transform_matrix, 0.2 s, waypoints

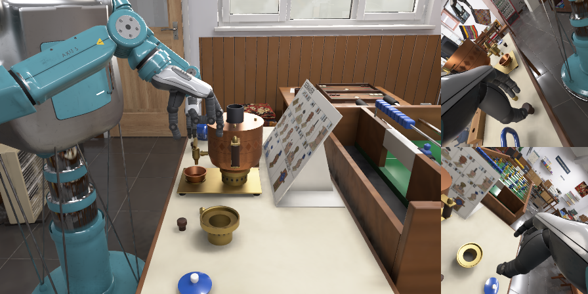R 535 -107 289, 7 3 -100, 94 33 8, 47, tips 15 4 124, 15 89 125, 6 44 74. L 236 387 67, 3 -6 -100, -53 85 -7, 35, tips 15 -22 124, 24 -72 125, 7 -72 126. Base. Camera 842 -663 529, -39 83 -40, 91 42 -1
right matrix: -0.336 0.939 0.074 0.535 0.942 0.334 0.033 -0.107 0.006 0.080 -0.997 0.289; gripper: 0.047; thumb: 0.015 0.004 0.124; index: 0.015 0.089 0.125; middle: 0.006 0.044 0.074
left matrix: -0.849 -0.527 0.032 0.236 -0.528 0.847 -0.061 0.387 0.005 -0.068 -0.998 0.067; gripper: 0.035; thumb: 0.015 -0.022 0.124; index: 0.024 -0.072 0.125; middle: 0.007 -0.072 0.126
base: 0.000 0.000 0.000

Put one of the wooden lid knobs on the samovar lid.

right thumb: 0.016 0.004 0.124; index: 0.015 0.090 0.125
left matrix: -0.845 -0.534 0.033 0.240 -0.535 0.843 -0.060 0.389 0.005 -0.068 -0.998 0.051; gripper: 0.036
